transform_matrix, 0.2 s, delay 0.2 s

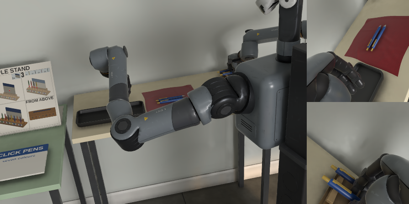R 696 -230 827, 26 -4 -96, 95 -17 26, 8, tips 17 34 123, 25 58 124, 6 59 124, -13 40 62. L 544 391 942, -5 6 -100, -72 69 8, 30, tips 17 -23 124, 26 -70 125, 6 -70 125, -13 -40 66. Base. Camera -762 717 1622, 83 -29 -48, -38 -92 -11
right matrix: 0.179 0.949 0.260 0.696 0.984 -0.174 -0.042 -0.230 0.005 0.264 -0.965 0.827; gripper: 0.008; thumb: 0.017 0.034 0.123; index: 0.025 0.058 0.124; middle: 0.006 0.059 0.124; ring: -0.013 0.040 0.062
left matrix: -0.694 -0.718 -0.051 0.544 -0.720 0.691 0.065 0.391 -0.012 0.081 -0.997 0.942; gripper: 0.030; thumb: 0.017 -0.023 0.124; index: 0.026 -0.070 0.125; middle: 0.006 -0.070 0.125; ring: -0.013 -0.040 0.066
base: 0.000 0.000 0.000

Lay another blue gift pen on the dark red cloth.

right matrix: 0.179 0.949 0.260 0.692 0.984 -0.174 -0.042 -0.213 0.006 0.264 -0.965 0.861; gripper: 0.000; thumb: 0.018 0.045 0.120; index: 0.025 0.053 0.123; middle: 0.006 0.054 0.122; ring: -0.013 0.041 0.058
left matrix: -0.694 -0.718 -0.051 0.544 -0.720 0.691 0.065 0.391 -0.012 0.082 -0.997 0.942; thumb: 0.017 -0.024 0.124; index: 0.025 -0.070 0.125
